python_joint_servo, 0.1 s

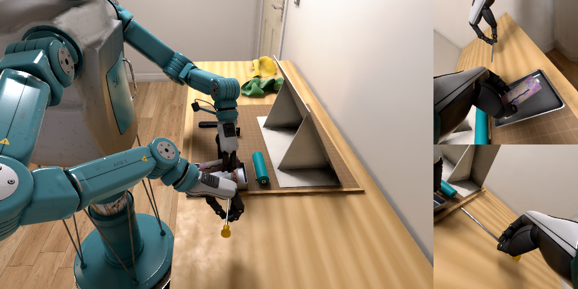R joints 14 80 -40 132 9 -57 83, 421 -356 102, 21 -3 -98, 96 -16 21, 1, tips 15 38 124, 20 54 125, 4 55 125. L joints 56 -5 -64 73 52 -73 -13, 429 -132 70, -9 11 -99, -23 96 13, 29, tips 15 -23 124, 21 -67 125, 4 -67 125. Torso joints 330. Camera 368 -809 638, 5 81 -59, 100 -6 0
right.servo_j([0.237, 1.398, -0.695, 2.302, 0.150, -0.990, 1.444])
right.gripper.move(0.001)
right.move_thumb(0.015, 0.038, 0.124)
right.move_index(0.020, 0.054, 0.125)
right.move_middle(0.004, 0.055, 0.125)
left.servo_j([0.980, -0.085, -1.111, 1.270, 0.909, -1.266, -0.220])
left.gripper.move(0.029)
left.move_thumb(0.015, -0.023, 0.124)
left.move_index(0.021, -0.067, 0.125)
left.move_middle(0.004, -0.067, 0.125)
torso.move(0.330)

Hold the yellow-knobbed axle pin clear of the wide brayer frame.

right.servo_j([0.238, 1.400, -0.695, 2.304, 0.152, -0.991, 1.444])
right.gripper.move(0.000)
right.move_thumb(0.016, 0.050, 0.120)
right.move_index(0.020, 0.047, 0.123)
right.move_middle(0.005, 0.051, 0.123)
left.servo_j([0.996, -0.074, -1.164, 1.241, 0.951, -1.213, -0.197])
left.gripper.move(0.014)
left.move_thumb(0.017, -0.045, 0.118)
left.move_index(0.020, -0.053, 0.121)
left.move_middle(0.004, -0.059, 0.122)
